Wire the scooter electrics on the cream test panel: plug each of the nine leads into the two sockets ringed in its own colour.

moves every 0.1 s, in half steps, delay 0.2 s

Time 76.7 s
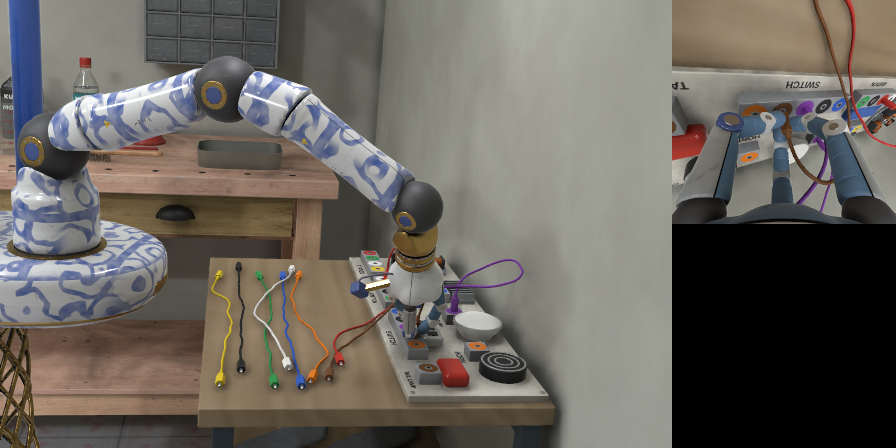C516 R537629563510590543521456588006t500493640i502513641m487502645e461540558

R500504500t500514492i480483482m529487478
R500504500t500505497i493493495m511496494
R499502502t500499500i501500500m500501500
R500494504
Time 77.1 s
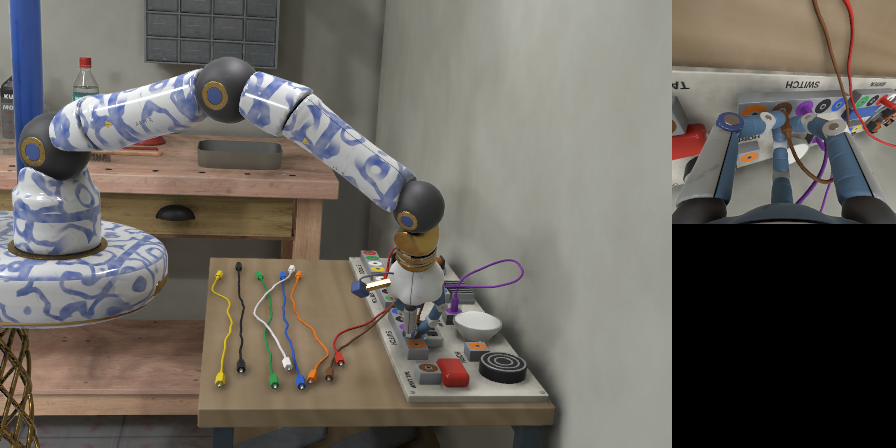C516 R537629563509590543521456587007t500493640i501514642m486501645e461540558

R500486507i500499500
R500486507
Rt500502499
R500498500i498498498
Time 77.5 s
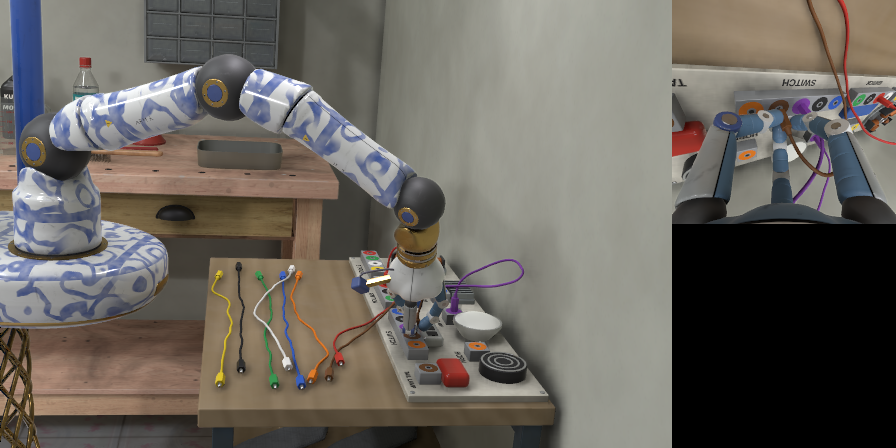C516 R537627564509590543521456587011t500490641i504515643m484502646e461538558

Rt500495503i504490500m509502497
Rt500506498i490482491m524493487
Rt500517490i477477479m534486474
Rt500523485i471480473m534484471
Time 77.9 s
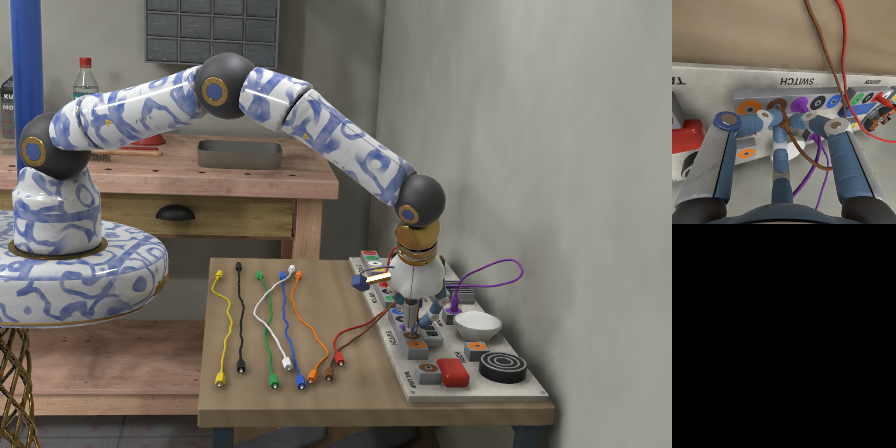C516 R537627563509590543521456587009t500488643i507510643m488502645e461538558

Ri471482474
Rt500523485i473482475
Ri475482477
R499502502i477481477
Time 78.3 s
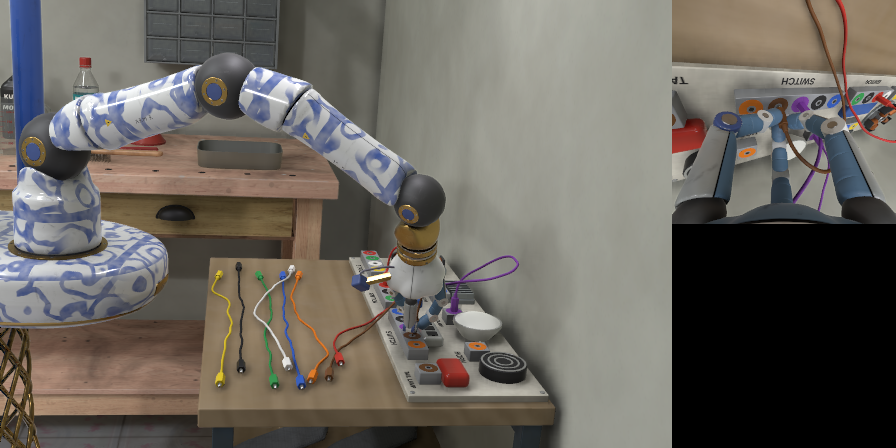C516 R537627563509590543521456587007t500489642i502510642m486499645e461538558

R499506502
R501516503
R501522506t500520486i480479478
R502524508t500517489i483475479m535494475
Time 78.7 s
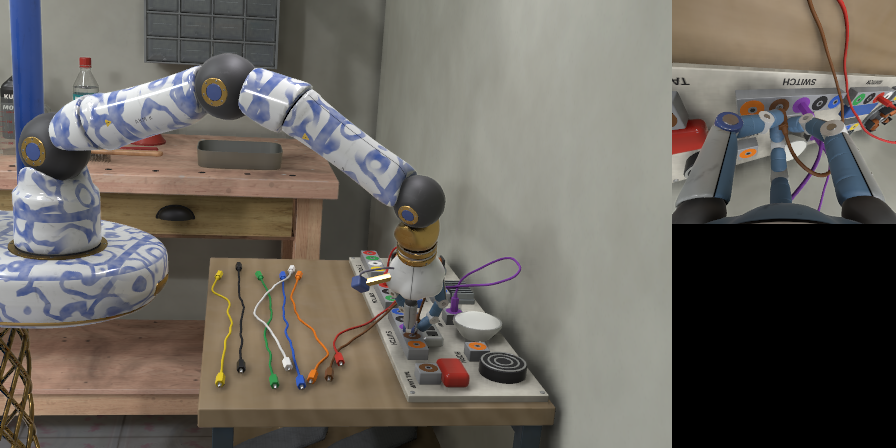C516 R537628562509590543521456588008t500493640i497514641m487494643e461539558

R500520512t500516490i487472482m532497477
R500518512t500515491i487473481
R501520510
Rt500517490i487473481m533498476
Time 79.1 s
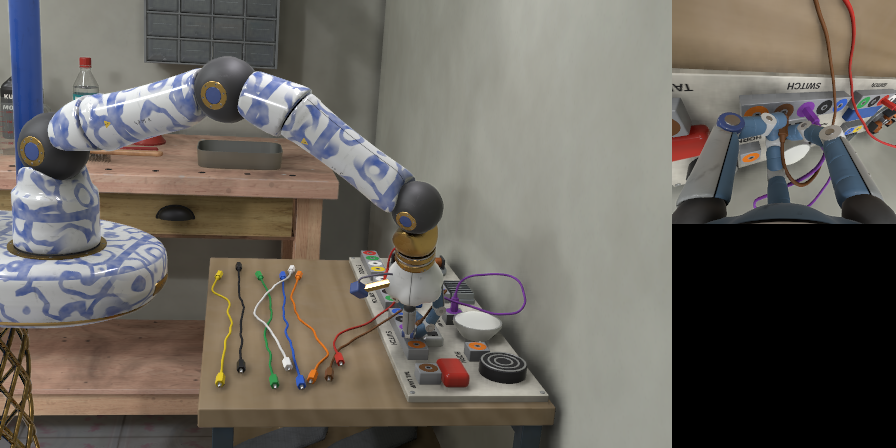C516 R537630562509590542521457588009t500495639i491514637m491488640e461540557

R503516514t500518490m535498475
Rt500519490i487472482m536497474
Rt500520489i487471482m537496473
Rt500521488i486471481m538496472
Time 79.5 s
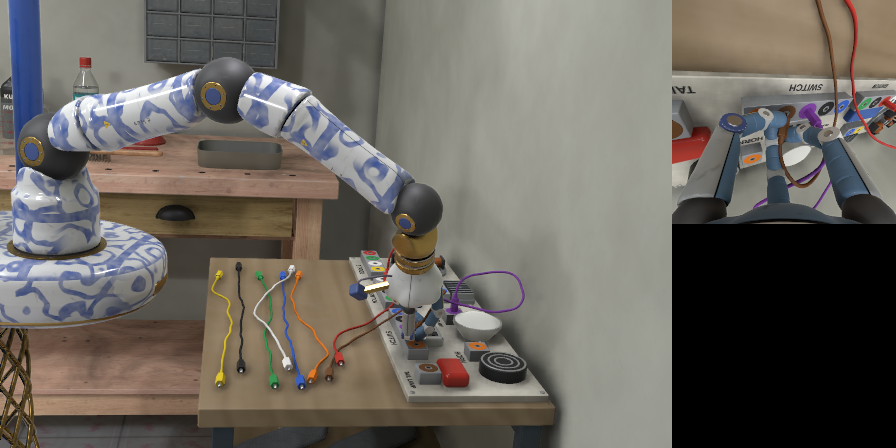C516 R537630561509590542521457588010t500495640i488515636m490488641e461540557

Rt500522487i485470479m539495471
hold
Rt500523486i486470478m539495470
hold
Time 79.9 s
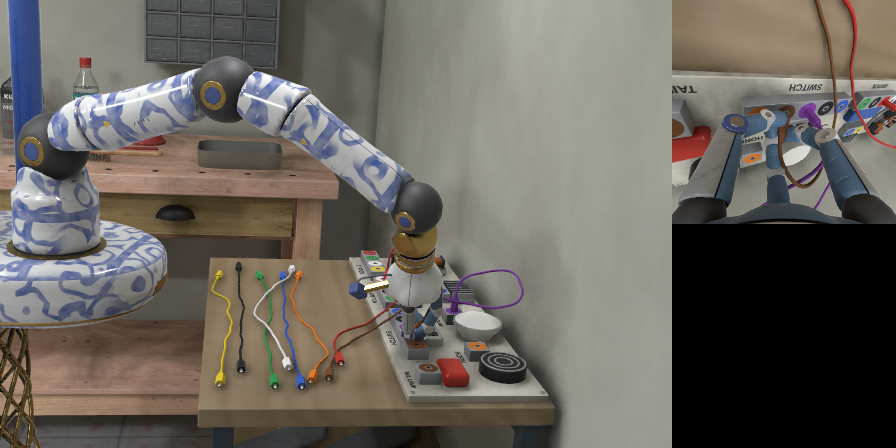C516 R536630561509590542521457588010t500496641i486514637m491487642e461540557

hold
R508516517
R508510510
R505504503t500520485i489474480m536497472
